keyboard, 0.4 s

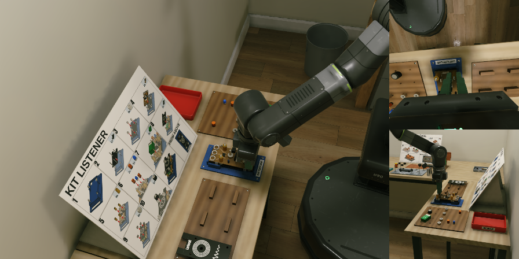R 83 946 633, 0 100 0, -31 0 -95, 11. Camera 995, -6 78 63, 100 8 0

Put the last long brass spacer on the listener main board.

> z15
